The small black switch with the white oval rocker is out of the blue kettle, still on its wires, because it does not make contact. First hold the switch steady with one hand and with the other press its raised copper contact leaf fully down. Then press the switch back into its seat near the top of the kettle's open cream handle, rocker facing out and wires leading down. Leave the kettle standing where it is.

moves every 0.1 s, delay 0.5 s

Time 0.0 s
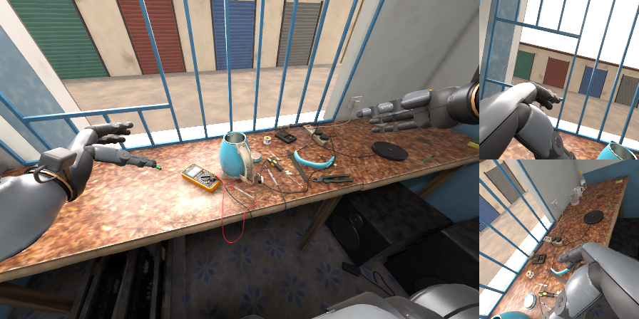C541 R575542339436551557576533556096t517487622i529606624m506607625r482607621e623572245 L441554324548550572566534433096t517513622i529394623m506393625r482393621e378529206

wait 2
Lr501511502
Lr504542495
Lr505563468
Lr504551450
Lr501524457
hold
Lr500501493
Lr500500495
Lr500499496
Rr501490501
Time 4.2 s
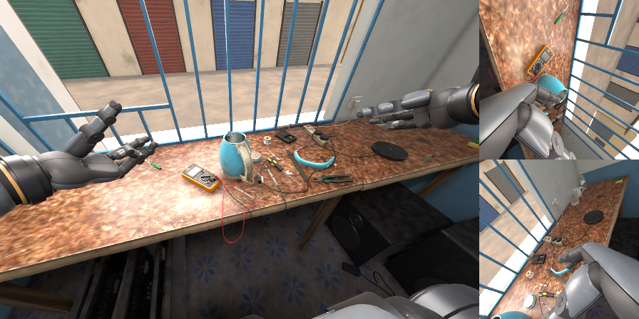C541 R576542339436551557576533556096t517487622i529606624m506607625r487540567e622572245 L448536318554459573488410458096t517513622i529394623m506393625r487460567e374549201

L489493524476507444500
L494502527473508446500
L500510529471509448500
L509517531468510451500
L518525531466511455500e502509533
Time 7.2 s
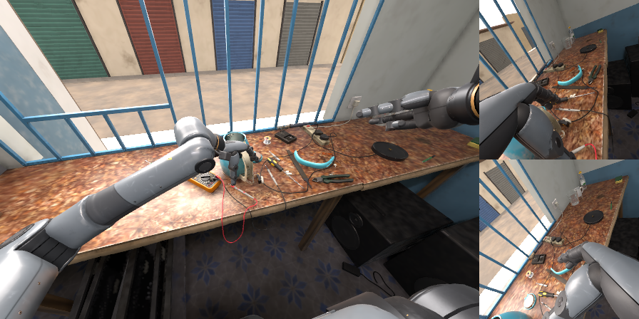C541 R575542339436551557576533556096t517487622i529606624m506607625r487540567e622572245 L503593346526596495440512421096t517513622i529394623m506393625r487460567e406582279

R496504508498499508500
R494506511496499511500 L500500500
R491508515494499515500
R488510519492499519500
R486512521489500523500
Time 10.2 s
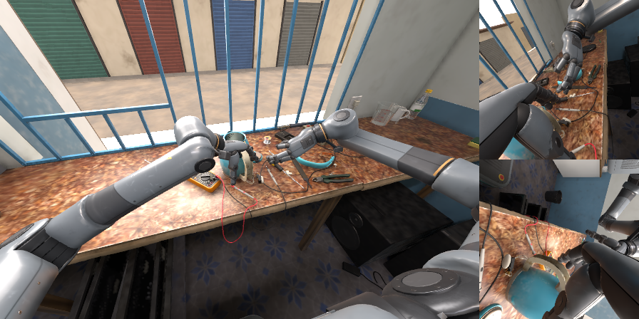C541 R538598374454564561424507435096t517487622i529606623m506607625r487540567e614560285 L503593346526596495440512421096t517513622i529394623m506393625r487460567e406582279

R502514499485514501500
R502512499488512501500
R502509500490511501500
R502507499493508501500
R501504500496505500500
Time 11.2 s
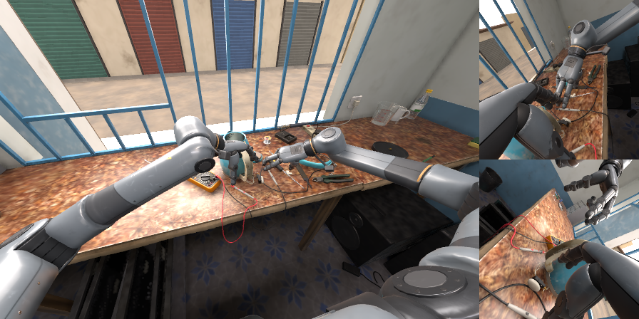C541 R539616373475591533403478489096t517487622i529606623m506607625r487540567e613561287 L503593346526596495440512421096t517513622i529394623m506393625r487460567e406582279

R499500500t500505502i499495501m500494500 Lt500495502i499505501m500506500
R498502500t500511502i499489501m500489500 Lt500489502i499511501m500511500
R496505500500500499500t500511502i499489501m500488500 Lt500489502i499511501m500512500
R494508501500499499500t500510500i499488500m500488500 Lt500490500i499512500m500512500
R492510502t500510500i499488500m500488500 Lt500490500i500505500m500511500
R491512502500499499500t500510500i499489500m500488500 Lt500492500i500504500m500505500
R491512502500499499500t500512500i499489500m500488500 Li500504500m500504500
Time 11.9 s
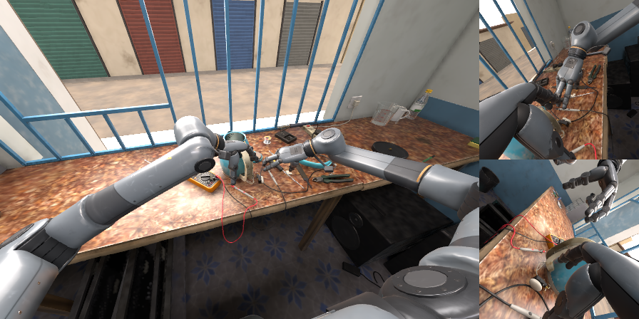C541 R539617373476591532403477490096t517490623i529602624m506604625r487540567e613562287 L503593346526596495440512421096t517510623i529398624m506396625r487460567e406582279

R491512502t500511500i500496500m500495500 Lt500496500i500503500r500500499
R491513501500499499500i500495500m500495500 Lt501481499i499510500m500510499r500500497
R490512501t500503499i500496499m500496499 Lt500499500i500501500m500502500r500500499
R490511502501499499500t501518497i499487498m500488497r500500498 Lt500504500m500498500r500500501
R490511502500498499500t499500500i500499500m500499500r500500501 Lt499509500
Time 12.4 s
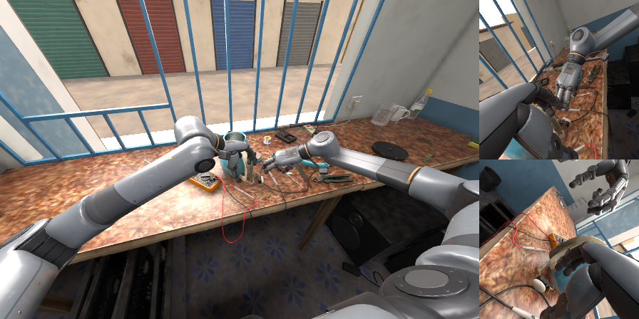C541 R535622373477592532403479489060t517507624i527583625m506584625r487540567e611566290 L503593346526596495440512421066t517494624i527411625m506412625r487460567e406582279

R490510502t499498501i500503501r500500501
R491510502500499499500r500500501
R492509500t500497500
R493507501501499499500
R494506501
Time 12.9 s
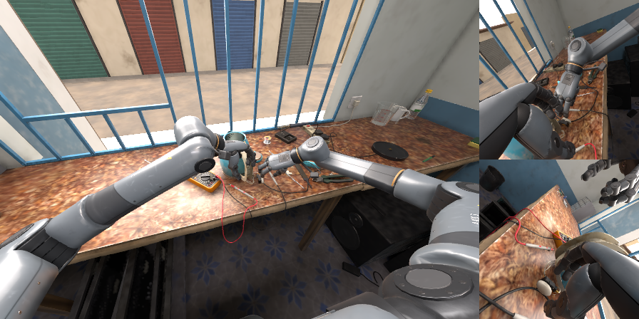C541 R530629374477592532403481487032t517523623i526571624m506572623r487540566e607570294 L503593346526596495440512421059t517490624i527415625m506415624r487460566e406582279

R495505501500499500500
R496504501500499500500
R497503500500499499500
R498502500
hold
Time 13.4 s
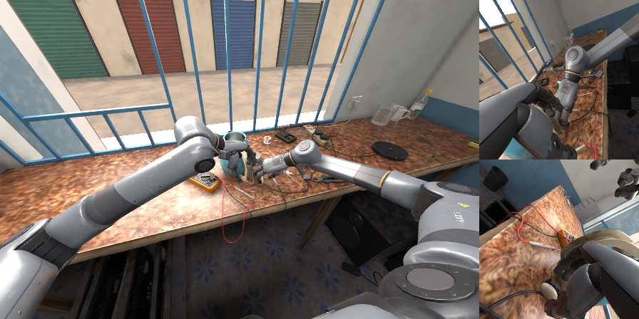C541 R526633375478592531403482485043t516517624i526577625m506577624r487540567e604573296 L503593346526596495440512421062t517492624i527414625m506414624r487460567e406582279

hold
hold
R500500500
R499502500
R499504500
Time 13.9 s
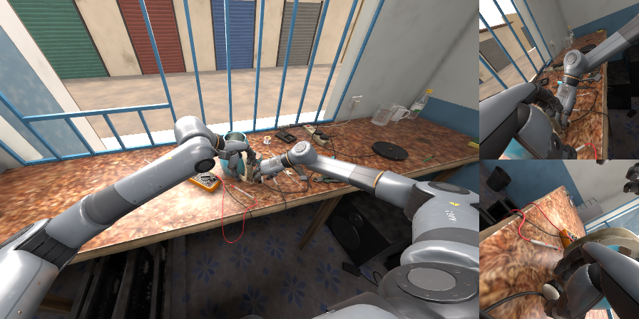C541 R524635376478593531403483483043t517517624i526577625m506577624r487540567e603574297 L503593346526596495440512421062t517492624i527414625m506414624r487460567e406582279

R499505500
R499505500
R500505500
R500504500
R500504500
R500503500
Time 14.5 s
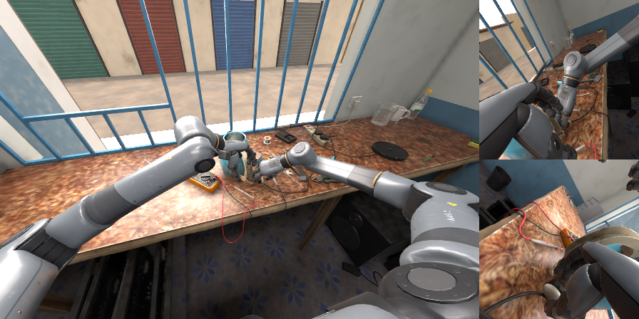C541 R524637376478593531403483483043t517517624i526577625m506577624r487540567e603575298 L503593346526596495440512421062t517492624i527414625m506414624r487460567e406582279

R500500500
hold
hold
hold
hold
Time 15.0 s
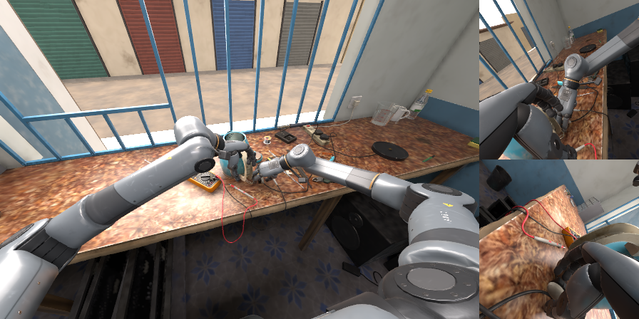C541 R524639376478593531403483484043t516517623i526577625m506577624r487540567e602576298 L503593346526596495440512421062t517492624i527414625m506414624r487460567e406582280

hold
Rt501501500i500499500
R500500499t500505500i499494500m500495500
hold
Rt500505500i499494500m500495500
Rt500504500i499494500m500495500
Rt500504500i499494500m500495500
Rt500504500i499494500m500495500
Rt500504500i499493499m500495500
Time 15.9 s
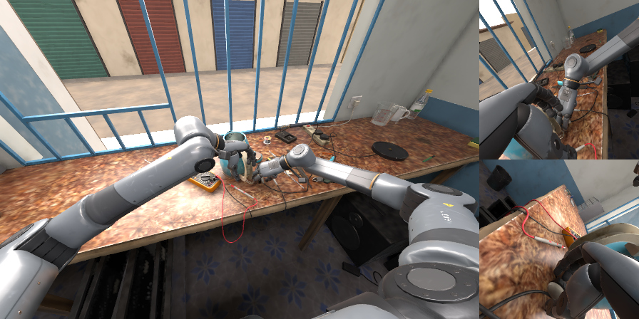C541 R524639376479593531403483484036t517520623i526572625m506573624r487540567e602576298 L503593346526596495440512421062t517492624i527414625m506414624r487460567e406582279

Rt500499500i500496500m500495500
Rt501505499i500497499m500498499
Rt502515496i500494498m500496498r500500497
Rt502524493i499490496m500493496
Rt502524492i499489496m500491496r500500497
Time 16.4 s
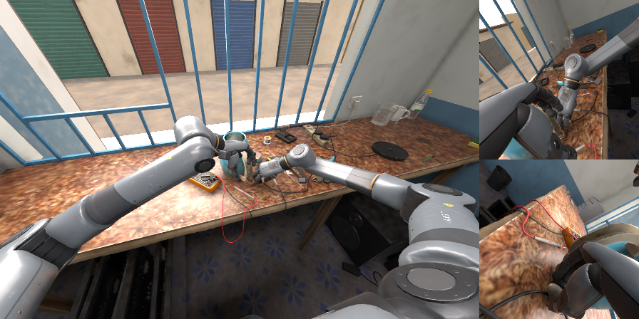C541 R524638376478593531403483483024t517525624i525564625m506566625r487540567e602576298 L503593346527596495440512421062t517492624i527414625m506414624r487460567e406582279

Ri499488496m500490496r500500497
Rt503523493r500500497
Rr500500497
Ri499488496r500500497
hold
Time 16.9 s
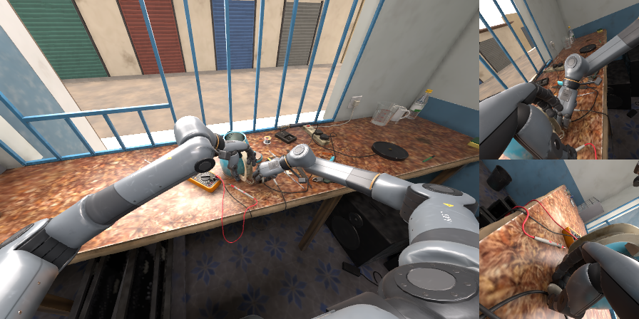C541 R524639376478593531403483483021t516527623i525563624m506565624r487540564e602576298 L503593346526596495440512421062t517492624i527414625m506414624r487460567e406582279

R500499500r500501497
R500498500
R501496500501498499500
R501495500503496499500r500501499
R502493499506492497500
R502490498510486494500
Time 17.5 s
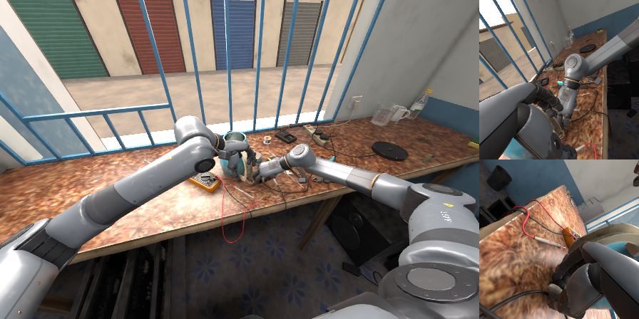C541 R524639376478593531403483483020t516527623i525563624m506565624r487540559e602576298 L503593346526596495440512421062t517492624i527414625m506414624r487460567e406582279

R503488498514480492500
R504489497517476490500
R504489496518475489500
R504488496518474489500
R505489496518474489500
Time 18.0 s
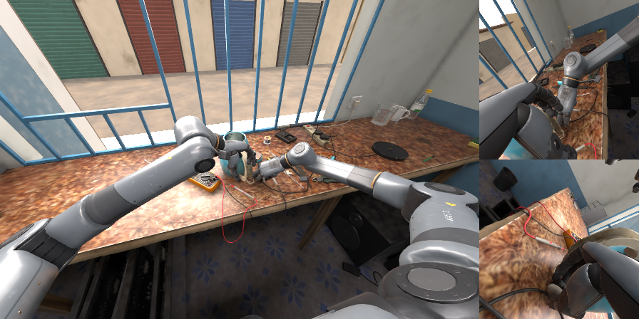C541 R525636376479591535404488473020t516527623i525563624m506565624r487542557e603574298 L503593346526596495440512421062t517492624i527414625m506414624r487460567e406582279

R504489495518474489500 L500500500
R505490495518474489500 L502501503
R505490495518474489500 L504502506
R505490494518474489500 L507504509
R505490493518474489500 L510505512
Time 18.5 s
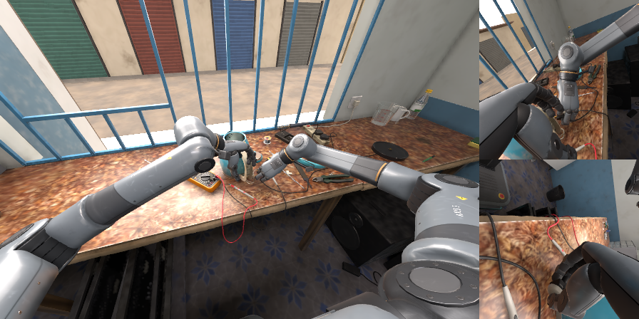C541 R527629374474579555431524432020t516527623i525563624m506565624r487542557e604568299 L503593346526596495440512421062t517492624i527414625m506414624r487460567e406582279

R505491493518474490500 L511506514
R505491493518474490500 L512506514
R504491492518474489500 L513508514
R503491492518474489500 L513508513
R502492492519474489500 L513508511
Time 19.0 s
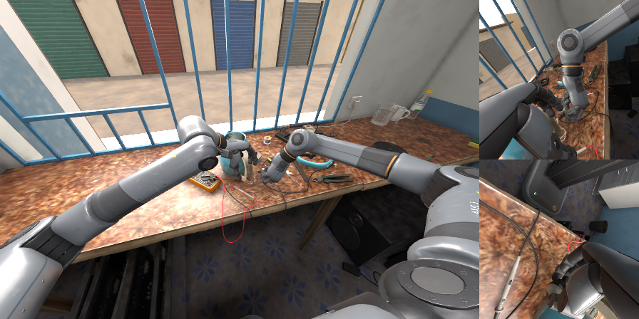C541 R529623372460566564472557423020t516527623i525563624m506565624r487542557e607561296 L505594349526596495440512421062t517492624i527414625m506414624r487460567e409581282

R502494492519474489500 L514509510
R501495493518474489500 L514510508
R501496494517475490500 L515510507
R500496495515478491500 L513509506
R499497496513482493500 L510508504
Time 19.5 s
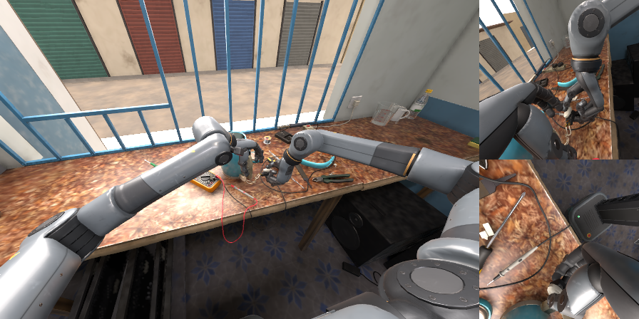C541 R530618368441554560520582446020t516527623i525563624m506565624r487542557e611554291 L512598356526596495440512421062t517492624i527414625m506414624r487460567e417581286

R499498497509487495500 L507506502
R500499498506492497500 L505503501
R500499499503496498500 L503501500
hold
hold
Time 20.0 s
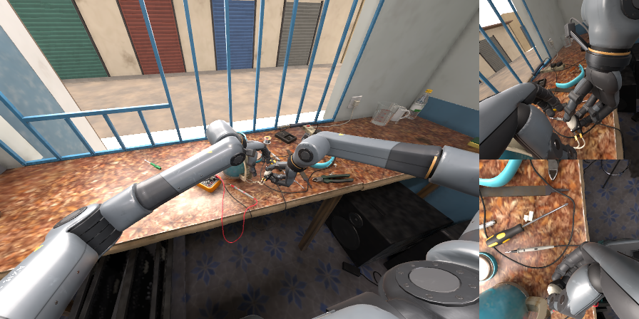C541 R530616364426549546551586491020t516527623i525563624m506565624r487542557e613549286 L519604360526596495440512421062t517492624i527414625m506414624r487460567e424582288

L500501500
L502503501
L505506502501500501500
L509509503
L511511503501500501500
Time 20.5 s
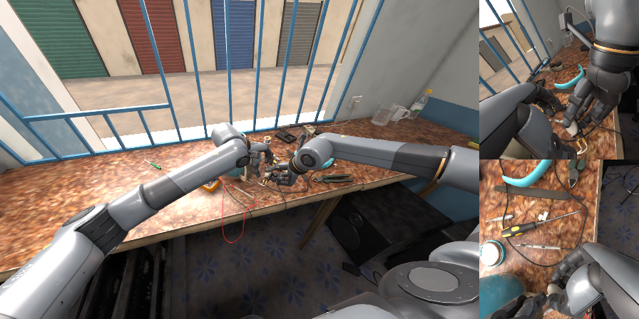C541 R530615363424549542555583503020t516527623i525563624m506565624r487542557e614548285 L521605361527596495440512421062t517492624i527414625m506414624r487460567e426582288

L510512503501500502500
L508511504501499502500
L506508503501500501500
L504505501501500501500
hold
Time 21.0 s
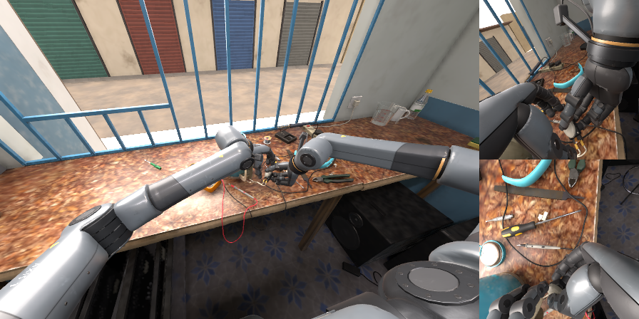C541 R530615363424549542555583503020t516527623i525563624m506565624r487542557e614548285 L525609362525597496440512421062t517492624i527414625m506414624r487460567e429583289

L500501500
hold
hold
hold
L500501500
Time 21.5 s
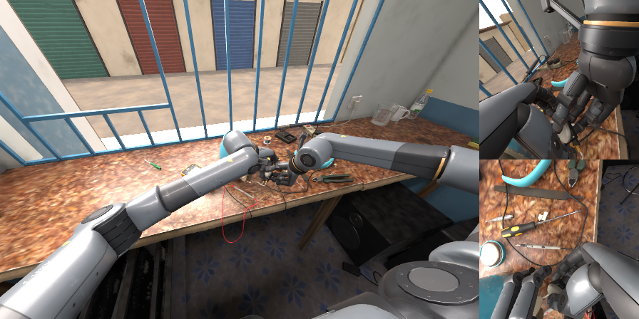C541 R530615363424549542555583503020t516527623i525563624m506565624r487542557e614548285 L528613364523597497440512421062t517492624i527414625m506414624r487460567e432583289

L501502500
L502503500
L502503501
L501502501
L501502501
L501502500
L501502500
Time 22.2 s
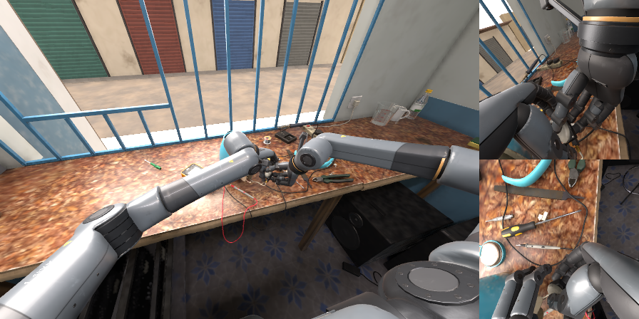C541 R530615363424549542555583503020t516527623i525563624m506565624r487542557e614548285 L528614364523597497440512421062t517492624i527414625m506414624r487460567e433583289

L501502500
L501502500
L501502500
hold
L501501501
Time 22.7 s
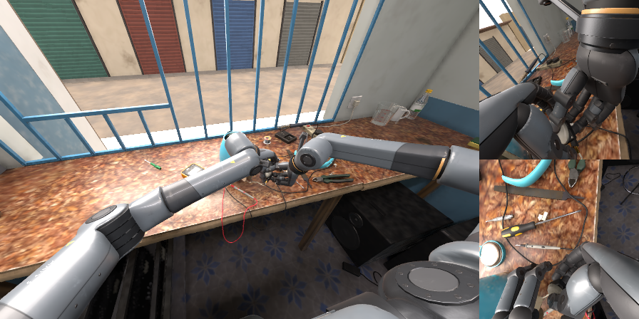C541 R530616363424549542555583503020t516527623i525563624m506565624r487542557e614548285 L529615364523597497440512421063t517493624i527414625m506414624r487460567e434583289

L501501501t501497499
L501501501
L501502500
L501502500t501495500
Lt501495501
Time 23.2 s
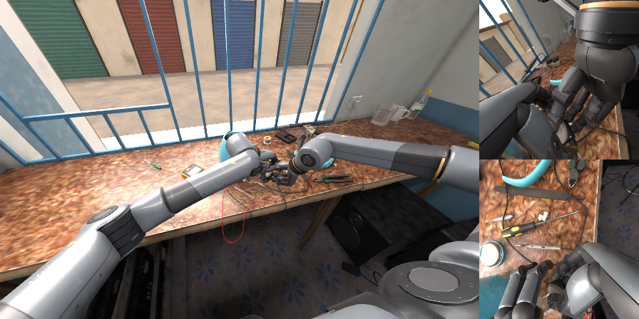C541 R530615363424549542555583503020t516527623i525563624m506565624r487542557e614548285 L529616364523597497440512421064t516495624i527414625m506414624r487460567e434584289

L501501501t501494501
L501501501
L501502501t501493500
Rt504523493m500490497r500501500 Lt501492500
R500500500500500500500 L500499500
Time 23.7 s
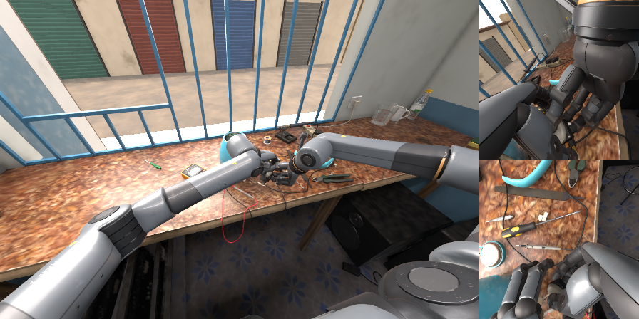C541 R530615363424549542555583503020t516527623i525563624m506565624r487542557e614548285 L529617364523597497440512421065t517495623i527414625m506414624r487460567e435584289

Lt501492501
Lt501492501
hold
hold
hold
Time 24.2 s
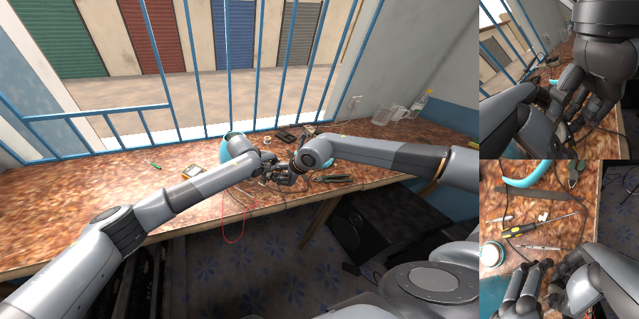C541 R530616364424549542556583503020t516527623i525563624m506566624r486543557e614547285 L530617365523597497440512421064t517494623i527414625m506414624r487460567e435584289

L498499498t501493500
L495499496
L494498496
L494496496
L495494498
L497494499t500502500
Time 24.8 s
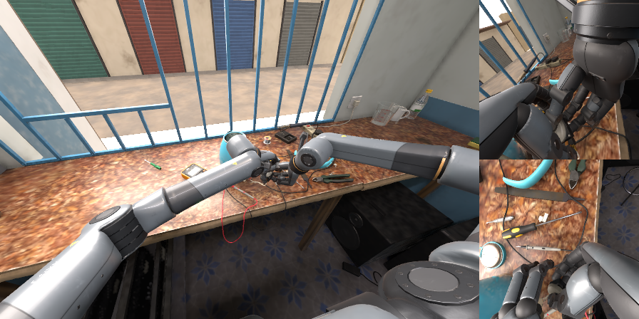C541 R531616364424549542556583503020t516527623i525563624m506565624r486543557e614547285 L529617364523597497440512421062t517492624i527414625m506414624r487460567e435584289

L498495499t499505500
L498497499t499506500
L499498499
hold
hold
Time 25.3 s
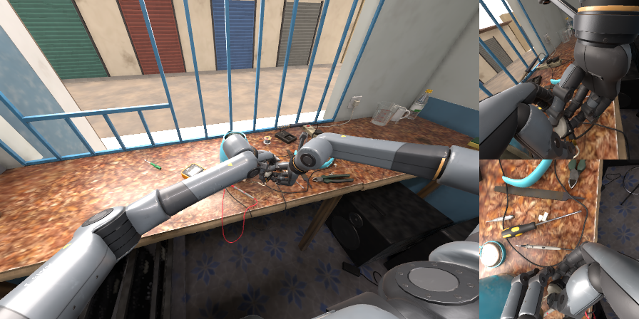C541 R530616363424549542555583503020t517527623i525563624m506565624r486543557e614548285 L527615363523597498440512421056t517487624i527414625m506414624r487460567e432584288

hold
L501499501
L501497502
L502496502
L503496502
L503496502
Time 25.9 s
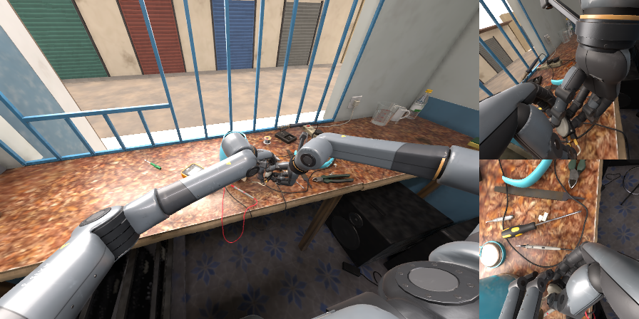C541 R530616363424549542555583503020t517527623i525563624m506565624r486543557e614548285 L526614362523597497440512421062t517493624i527414625m506414624r487460567e431584288

L503497503
L503499503
L503500502
L502502501
L501502500
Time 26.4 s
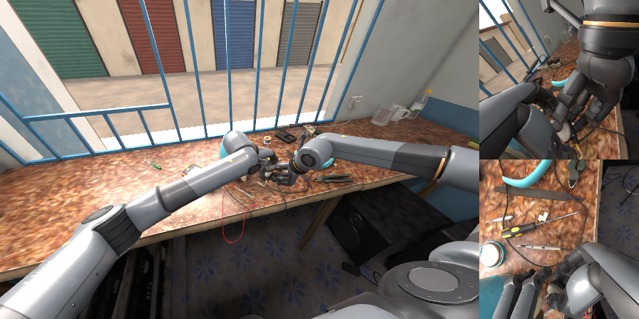C541 R530616363424549542555583503020t517527623i525563624m506565624r486543557e614548285 L528612364523597497440512421062t517493624i527414625m506414624r487460567e433583289

L500502500
L500502500
L500502500
L501502500
L501502500
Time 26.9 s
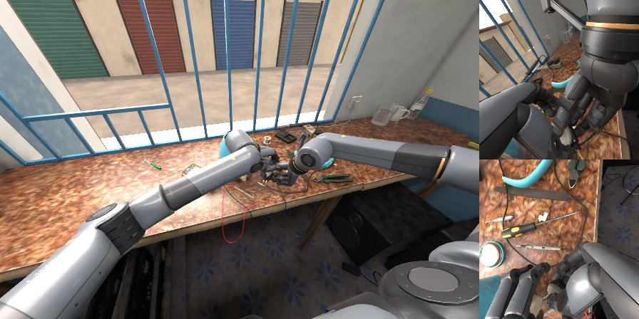C541 R530616363424549542555583503020t517527623i525563624m506565624r486543557e614548285 L529612365523597497440512421062t517493624i527414625m506414624r487460567e434582290

hold
L500502500
hold
L500502500
hold
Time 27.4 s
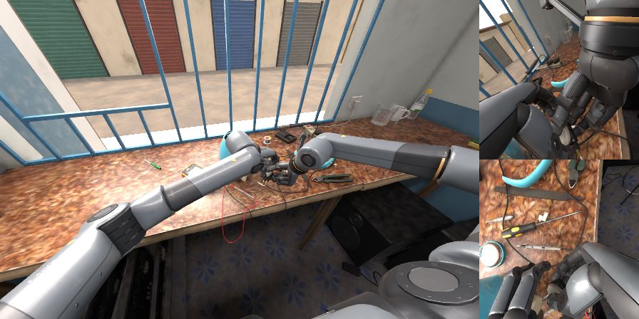C541 R530616363424549542555583503020t517527623i525563624m506565624r486543557e614548285 L529614365523597497440512421062t517493624i527414625m506414624r487460567e435583290

L501502499
L501502500t500500499
L500502500
L500502500
L500502500t501499500
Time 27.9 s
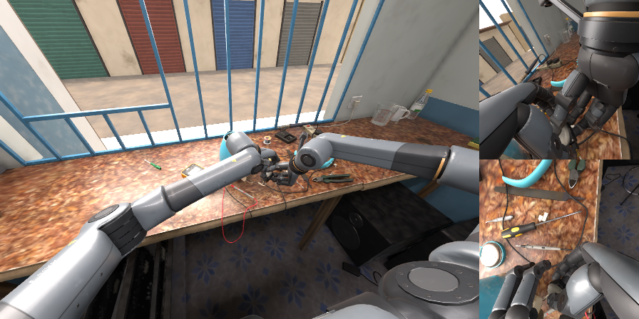C541 R530616363424549542556583503020t517527623i525563624m506565624r486543557e614548285 L529614365523597497440512421062t517493624i527414625m506414624r487460567e435583290

L501502500
L501502500
L501502500
L501502500
Lt500498501
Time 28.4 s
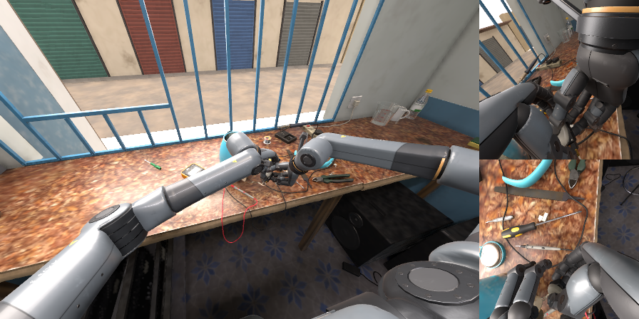C541 R530616363424549542556583503020t516527623i525563624m506565625r486543557e614548285 L530615365523597497440512421063t517493623i527414625m506414624r487460567e435583289

L500501499
hold
hold
Ri499489497m500489496 Lt501498500
hold
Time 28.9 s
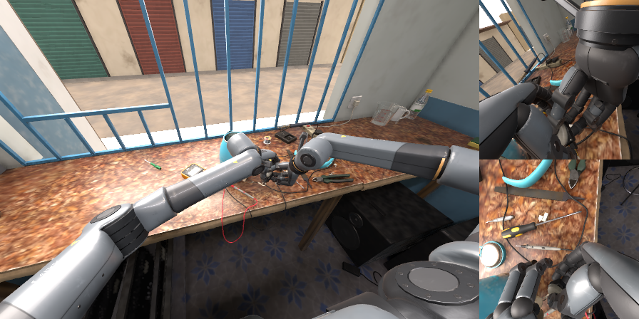C541 R530616363424549542556583503020t516527623i525563624m506565625r486543557e614548285 L530616365523597497440512421063t517494623i527414625m506414624r487460567e436584289

L501501501
L501502501
L501502500
L501502500
L501502500
L501503500t500497500
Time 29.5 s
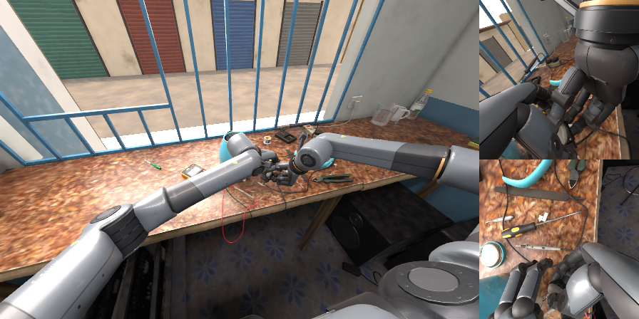C541 R530616363424549542556583503020t516527623i525563625m506565625r486543557e614548285 L530616365523597497440512421062t517493624i527414625m506414624r487460567e436584289

L501503500
Rt506522493i499488496m500487494 L501503500
hold
L501503500
Lt501496500
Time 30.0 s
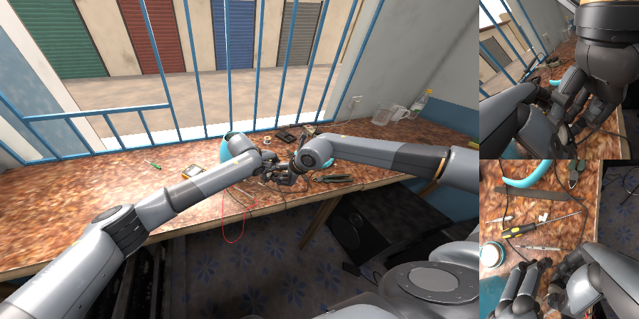C541 R530616363424549542556583503020t516528623i525563625m506566625r486543557e614548285 L530617365523597497440512421063t517494624i527414625m506414624r487460567e436584289

L501504501
R500500500500500500500 L500500500
Lt501495501
hold
hold
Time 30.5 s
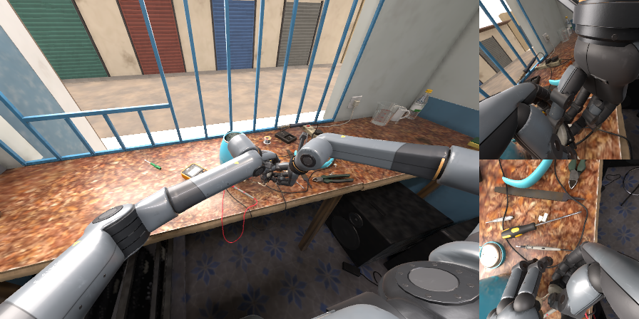C541 R531616363424550542556583503020t516528623i525563625m506567625r486543557e614548285 L531617365522597497440511421063t516494623i527414625m506414624r487460567e437584289

hold
L500501500
L499500499t501496500
L498498499
L497495498
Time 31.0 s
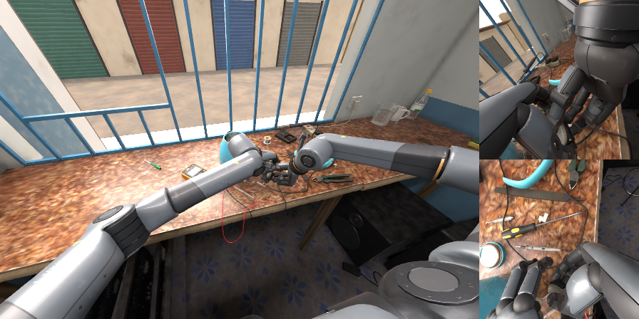C541 R531616364424550542556583504020t517528623i525563625m506566624r486543557e614548285 L531617365522597497440512421062t517493624i527414625m506414624r487460567e437584289

L496494497
L495494497
Rm500490496 L494496497t500501500
L494497497t499503500
L495499498
Rt501523492 L497499498
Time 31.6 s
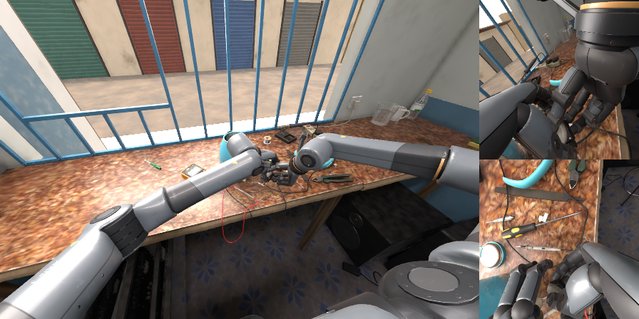C541 R530616364424549542556583504020t519527623i525563625m506564624r486543557e614548285 L529615364523597497440512421059t517490624i527414625m506414624r487460567e435584289

hold
hold
L500500500
hold
Lt500497500i500504500m500504500
